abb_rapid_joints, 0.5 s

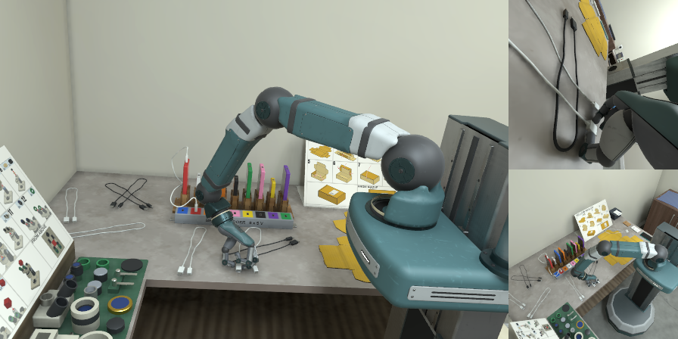R joints 43 78 73 74 146, 356 -270 -2, 7 40 -92, -96 29 5, 9, tips 17 30 106, 18 64 107, 6 43 74. Torso joints 767. Base. Camera 427 745 707, -8 -93 -37, -99 5 10
MoveAbsJ [43.3,78.0,73.5,74.0,145.9], vmax, fine, tool0;
g_MoveTo 9.1;
Set_thumb [17.4,29.5,106.1];
Set_index [17.6,63.9,107.5];
Set_middle [6.1,43.3,74.4];
Set_torso [767.3];
Set_base [0.0,0.0,0.0];

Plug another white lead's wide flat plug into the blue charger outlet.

MoveAbsJ [43.2,78.0,73.5,73.9,146.0], vmax, fine, tool0;
g_MoveTo 0.0;
Set_thumb [18.4,37.9,102.9];
Set_index [19.4,52.9,103.6];
Set_middle [6.2,43.3,72.4];
Set_base [-0.1,0.0,0.0];
